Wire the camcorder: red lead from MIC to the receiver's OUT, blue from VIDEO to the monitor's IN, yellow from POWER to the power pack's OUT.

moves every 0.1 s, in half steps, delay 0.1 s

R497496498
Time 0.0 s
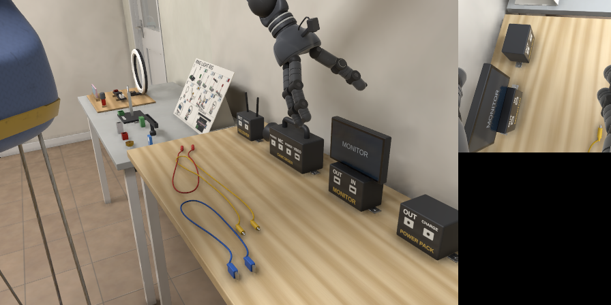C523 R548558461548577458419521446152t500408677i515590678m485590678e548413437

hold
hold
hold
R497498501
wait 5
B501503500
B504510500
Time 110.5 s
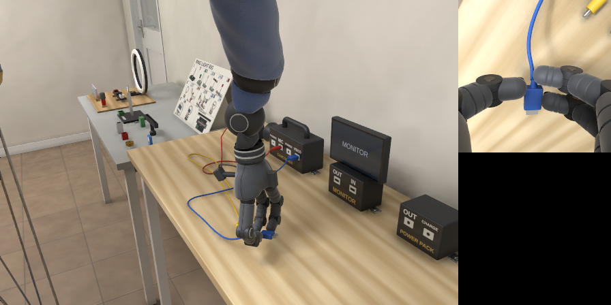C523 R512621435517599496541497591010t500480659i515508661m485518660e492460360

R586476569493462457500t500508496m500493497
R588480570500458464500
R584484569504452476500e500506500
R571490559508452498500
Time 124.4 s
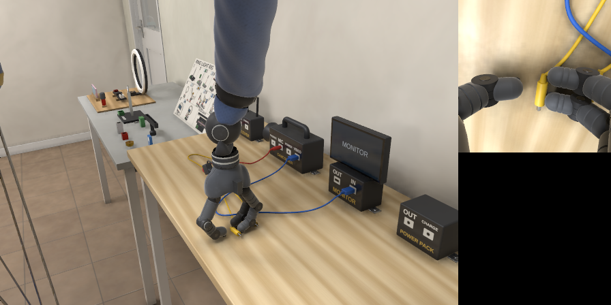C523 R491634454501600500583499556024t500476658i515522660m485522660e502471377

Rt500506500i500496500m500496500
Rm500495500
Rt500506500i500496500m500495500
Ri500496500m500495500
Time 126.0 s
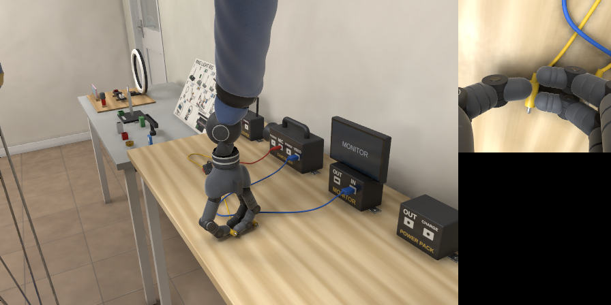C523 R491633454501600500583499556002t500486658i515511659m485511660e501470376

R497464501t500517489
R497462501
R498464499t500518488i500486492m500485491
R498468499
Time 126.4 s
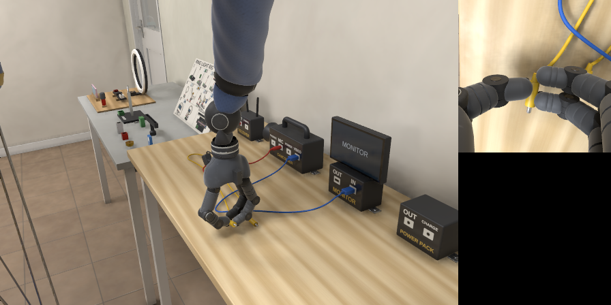C523 R491626455501600501583499556002t500486659i515511660m485510660e499467372

R498476499
R497486501t500519487i500485491m500484491
hold
Rt500520486i500484491m500483490
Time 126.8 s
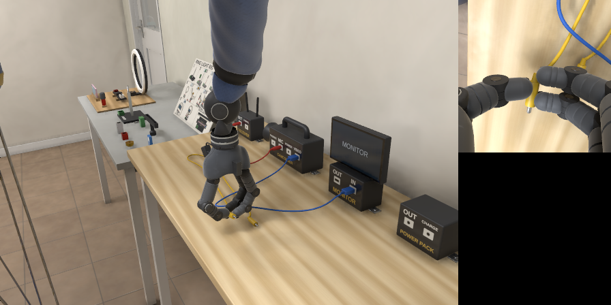C523 R491622455501600501583499556002t500486659i515511660m485510660e499466371

hold
hold
Rt500521485i500483490m500482490
R482490502500500493500
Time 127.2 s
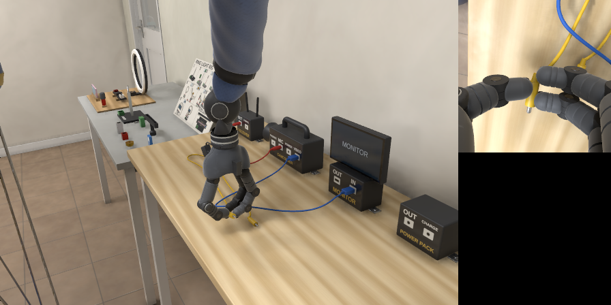C523 R491623455501600500583499556002t500486659i515511660m485510660e499466371

R455478511502496482500t500522484i500482489m500481489
R429468525504490472500
R413466538504482464500t500523483m500480488
R415472559504474464500
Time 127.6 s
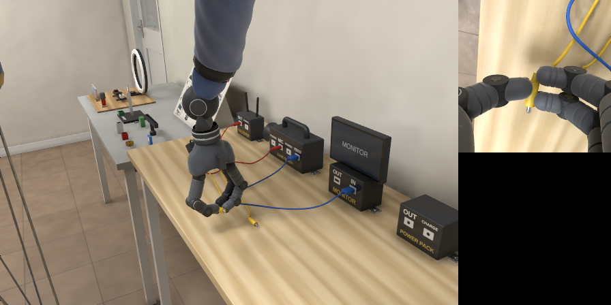C523 R481618458515599503579486560002t500486659i515511660m485510660e500468374

R429486582504464469500
R447500595503458473500e533572591
R457506601504454476500
R469506604502452479500
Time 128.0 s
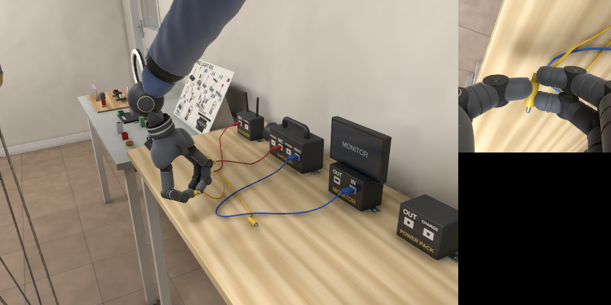C523 R468616476534593513555469577002t500486659i515511660m485510660e508484393

R482506603497450486500
R498506604492448490500
R513506607487446494500e514516552
R525506603485448497500e513504549
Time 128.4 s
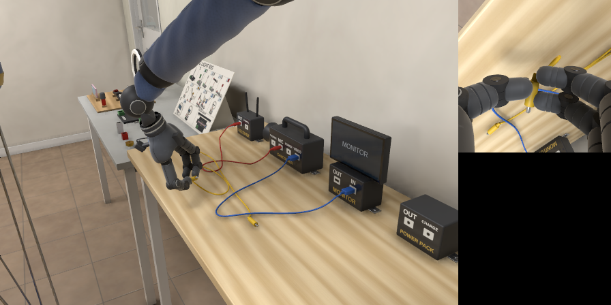C523 R466618498536590523519468593002t500486659i515511660m485510660e511492408

R536508598484448499500e512498544
R543512588482448505500e510492535
R550514576480450513500e508488534
R559516563475454520500
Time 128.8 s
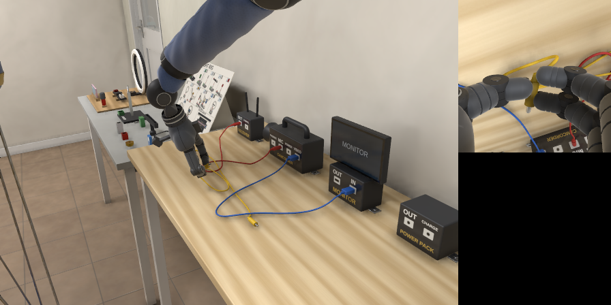C523 R475621519526594523481481596002t500486659i515511660m485510660e513491419

R565518555470458523500
R562520548470464523500
R556520542472470520500
R543522529480480513500
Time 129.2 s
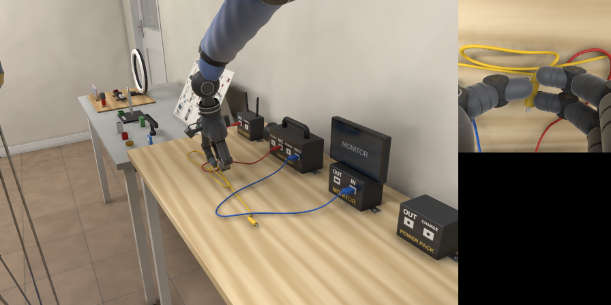C523 R488627530505600508455495589001t500486659i515511660m485510660e515492433

R530522520487490506500
R518524509494496501500
R511522505e498508521
R509518501t500513492i500490495m500489494
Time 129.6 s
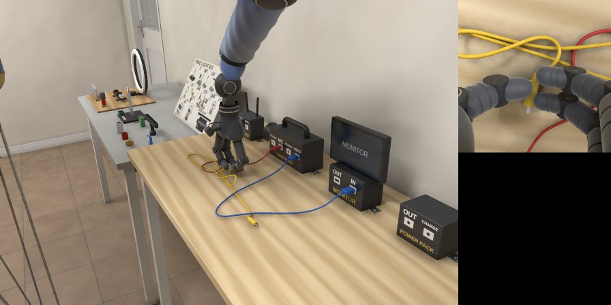C523 R494632534499600500449500586002t500486659i515511660m485510660e514494441

Rt500500499i500499500m500499500
Rt500498500i500501500m500501500
Rt500497500i500503500m500503500
Rt500497500i500505500m500503499
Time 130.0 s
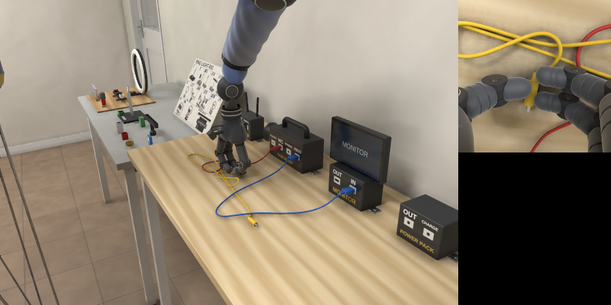C523 R495634534500600500449500586004t500484659i515511659m485511661e514494442

Rt500493500i500509501m500509499
Rt500492499i500513501m500512499
Rt500494499i500514501m500509500
Ri500512501m500504500
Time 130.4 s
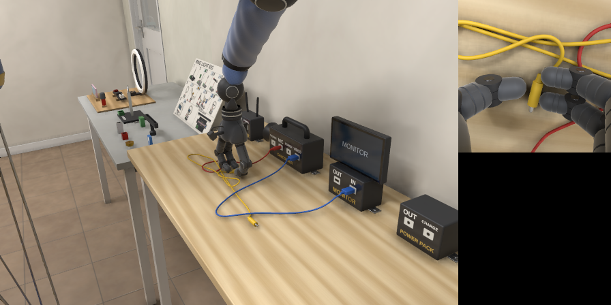C523 R495634534500600500449500586021t500477659i515520659m485521660e514494441

Rt500499500
Rt500501500
Rt500501500i500503502
R497492501i500502502
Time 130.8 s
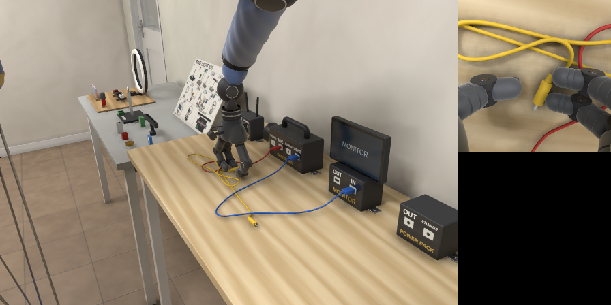C523 R495634534500600500449500586027t500476658i515527659m485523660e514494441

R497480501i500501502
R497470501i500499501
R498466499i500496500
R498470499i500495499
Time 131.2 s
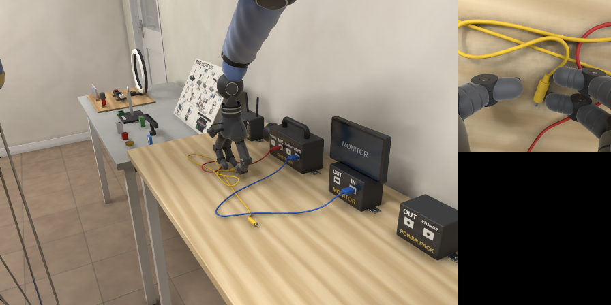C523 R495630534500600500449500586027t500476658i515528661m485523660e515492440

R498482499
hold
R497496501
Ri500499500
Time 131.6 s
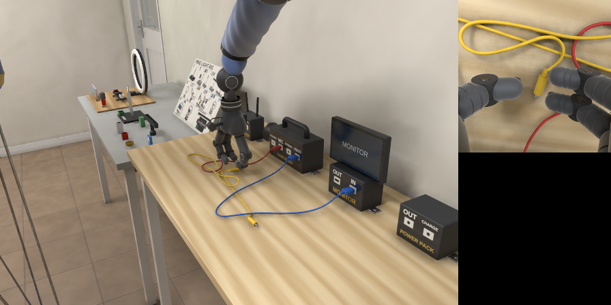C523 R495627534500600500449500586025t500476658i515523660m485523660e515492440

hold
hold
R495504504498514503500
R492512509497526505500
R492520509496530507500
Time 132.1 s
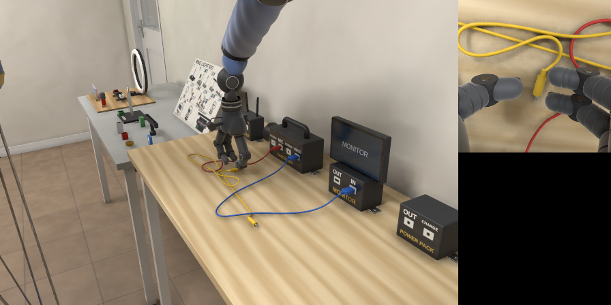C523 R495629535498600499457500590024t500476658i515523660m485523660e515493441

R493520507497526505500
R495520504498516503500
R496516499
hold
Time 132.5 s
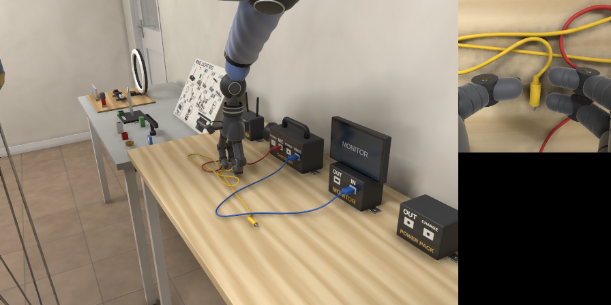C523 R494634536494600497469501595024t500476658i515523660m485523660e514496444

R498498499
Rt500504500i500496500m500496500
Ri500495500m500495500
Rt500504500i500495500m500495500
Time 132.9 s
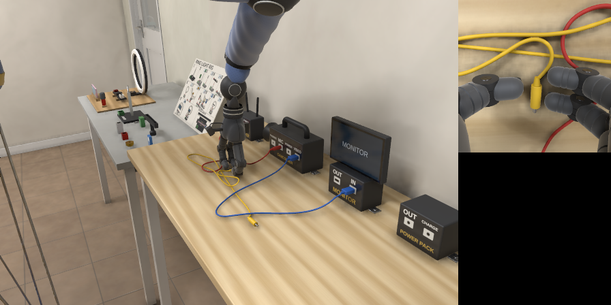C523 R494634536494600497469501595019t500479658i515520660m485520660e514497444

Rt500503500i500495500m500495500
Rt500503500i500495500m500495500
Rt500503500i500495500m500495500
Rt500503500i500495500m500495500
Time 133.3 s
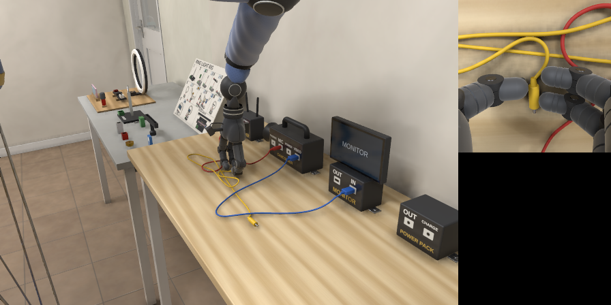C523 R494634536494600497469501595009t500482659i515514660m485514660e514497444

Rt500504500i500495500m500495500
Rt500504500i500495500m500495500
Rt500499500i500495500m500501500
Ri500495500
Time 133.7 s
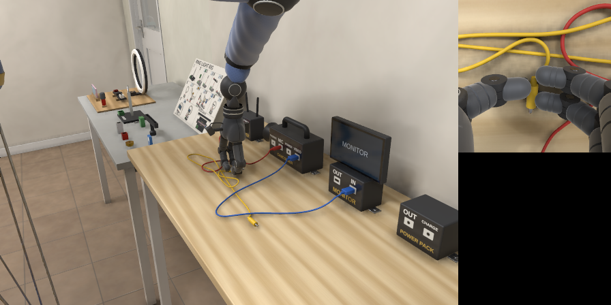C523 R494633536494600498469501595003t500484659i515509660m485511661e514496444

Ri500495499
Rt500501499i500499499m500499499
Rt500505498i500498498m500496498
hold
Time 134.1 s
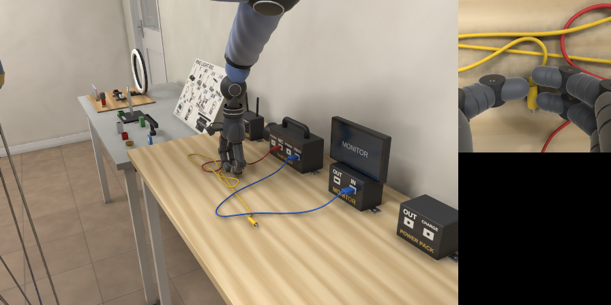C523 R494634536494600497469501595002t500484658i515506659m485512660e514497444

R497488501m500497499
R497480501
R498470499t500504498i500499500m500496499
R498464499t500505498i500498500m500495498e504482493
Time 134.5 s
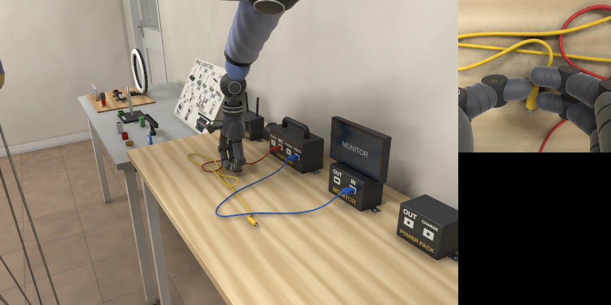C523 R494630536495600498469501595001t500485658i515505659m485512660e514495443

R497460501i500498499e504480493
R497462501t500505497i500498499m500493497e503484495
R497468501500500500500t500506497i500498499
R496476499i500498499m500492496
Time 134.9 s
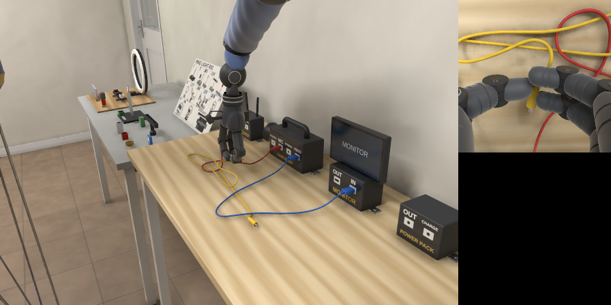C523 R494623536495600498469500595000t500486659i515503658m485513661e515491441

Rt500507496i500498499m500491495
R498494499t500507496i500498499m500490495
Rt500508496i500498499
Rt500508495i500498499m500489494
R501496498500498500500t500509495i500497499
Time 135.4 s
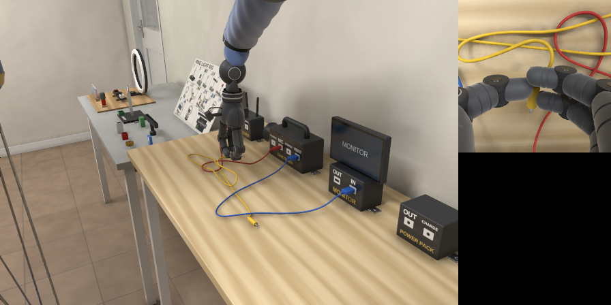C523 R494622536495600498469500595000t500487659i515501657m485513661e515491441

R519492496500494500500m500488494
R543488490501488498500t500510494m500487493
R569486483502480497500i500497498
R583486480502476497500t500511494i500496498m500486493
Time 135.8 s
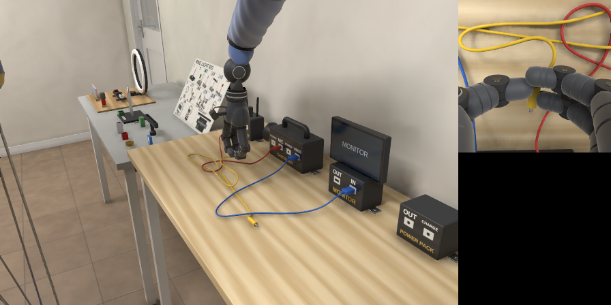C523 R501621535495600498462500593000t500487659i515500657m485513661e515489438

R584488486501478498500e503484492
R575494495499484497500t500511493i500496498m500485492
R564504509501490496500t500512493i500495497m500484491
R552512515t500512492m500483490
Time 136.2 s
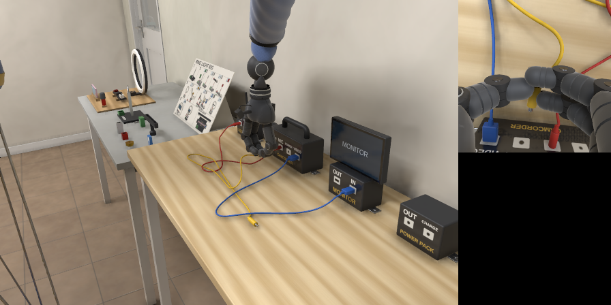C523 R519620533497600498450500586000t500488659i515499657m485513662e516487438

R538510515
R526506512t500513492i500494497
R511502505
R502498501t500514491i500494496m500482489
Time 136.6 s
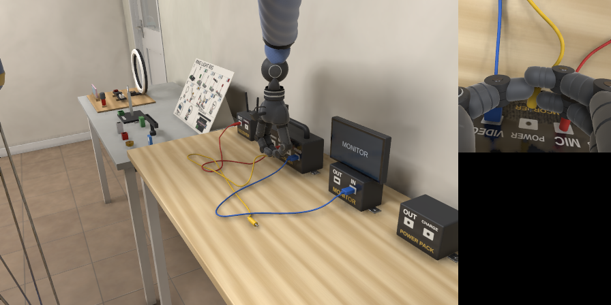C523 R526622536497600498449500586000t500488659i515499657m485513662e516488441

hold
Rt500515490i500494495m500481488
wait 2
Rt500516490i500493495m500480488
hold
R497498501t500517489i500492494m500479487
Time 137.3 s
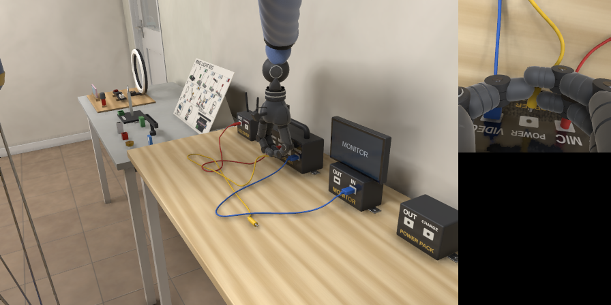C523 R527622536498600498449500586000t500488659i515499657m485513662e516488441

hold
Rt500518488i500491494m500478486
hold
R503496499501496498500i500490493m500477485
R511494502502492497500
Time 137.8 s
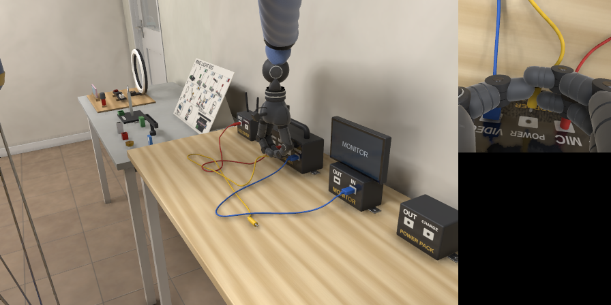C523 R527623536498600498448500585000t500488659i515498657m485513662e516488441

R514494504502490497500t500519487m500476484
R511496505
R507498504501498498500
R505496503t500520486i500489492m500475483
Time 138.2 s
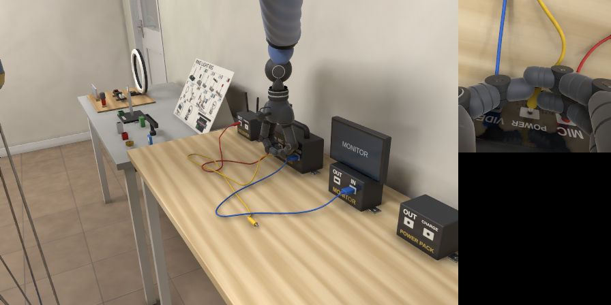C523 R530622538500600500444500583000t500489659i515498657m485512661e516488441

R503498502
Rt500521485i500488491
R502496501
hold
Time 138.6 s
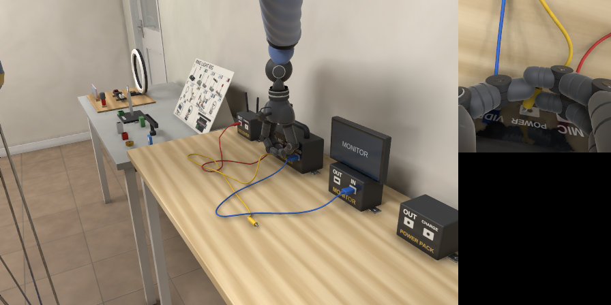C523 R530622538500600500444500583000t500489659i515498657m485512661e516488442

hold
R508496503
R511496505
R514496507
R517496507t500521483m500477487
R512496503
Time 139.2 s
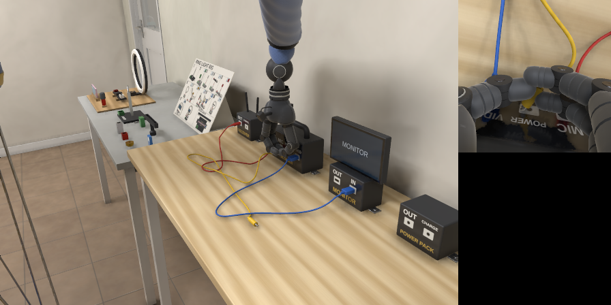C523 R531622538500600500444500583000t500490659i515498657m485511661e516488443

R506496499t500519485i500489492m500479488
R501496498
R499496497
R498496499
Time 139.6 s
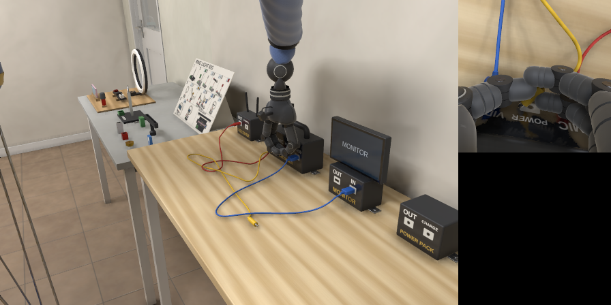C523 R531622538500600500444500583000t500490659i515498657m485511661e516488442

R498496499t500514490i500492495m500484492
Rt500505497i500497498m500494498
R500496500t500499500i500501500m500501500
Rt500498500i500502500m500502500
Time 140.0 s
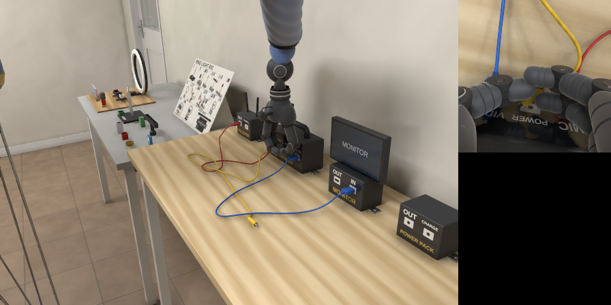C523 R531622538500600500444500583000t500489659i515499658m485511661e516488442

Rt500497499i500503499m500503499
Rt500496499i500504500m500504499
Rt500492499i500514501m500508499
Ri500514503m500508500
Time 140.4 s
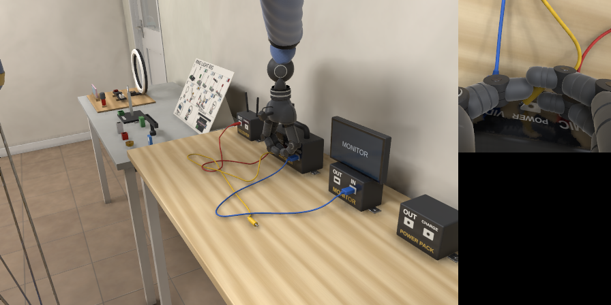C523 R532622538500600500444500583001t500485659i515503658m485515660e516488442

Rt500494500i500512502m500507500
hold
Rm500498500
Rt500499501m500495500
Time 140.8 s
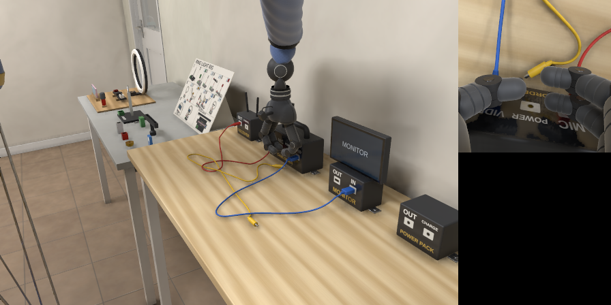C523 R532622538500600500444500583018t500479658i515516660m485523660e516488442

hold
hold
R488476492502492501500t500498501i500502500m500499500
R474456488502482501500m500501500
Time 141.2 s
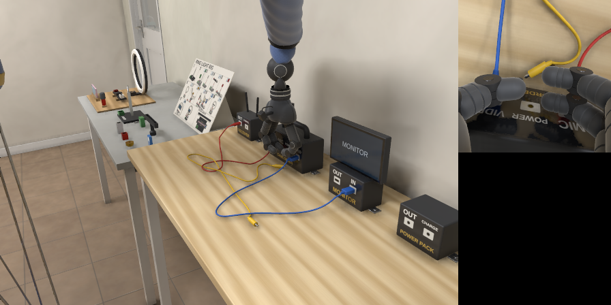C523 R531622538500600500443500583016t500479658i515517660m485518660e516487441

R460460481500464500500t500501500m500501500e503478481
R448478480500446500500e503482485
R450496481500440500500
R453508484499438502500t500501500
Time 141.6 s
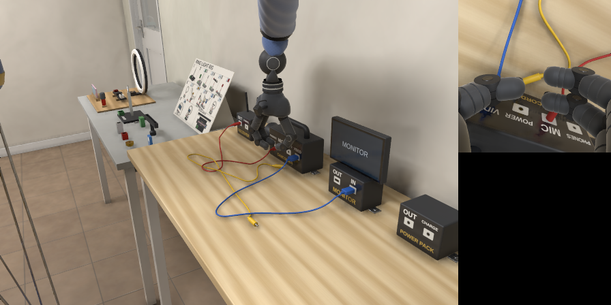C523 R523616534500600500421500561017t500479659i515518660m485519660e516483436

R457516489499438502500
R461522491499440502500
R467520492502450501500
R477512495502462501500
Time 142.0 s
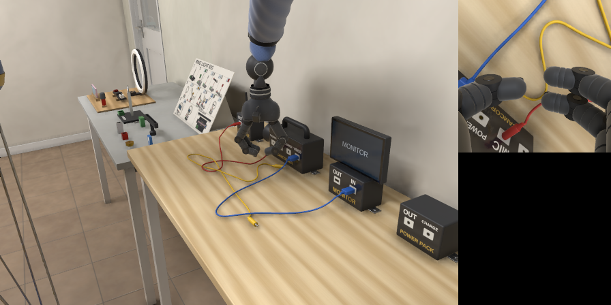C523 R515620532500600499402500521016t500480659i515518660m485519660e516484436

R486504496500480500500
hold
hold
hold
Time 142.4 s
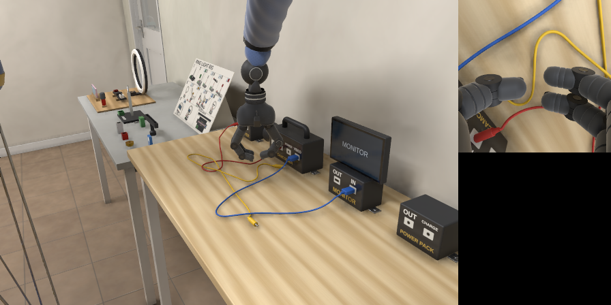C523 R513622531500600500400500508016t500480659i515518660m485519660e516485436

R497522501e500504512
R499546502
R499550502
R500540500
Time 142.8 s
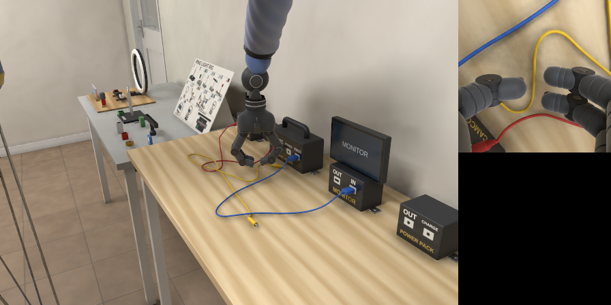C523 R513630532499600499400500508016t500480659i515518660m485519660e516487439

R498528499
R497520498t500504500i500496500m500496500
R497508498t500505500i500495500m500495500
R497500501t500505500i500495500m500495500
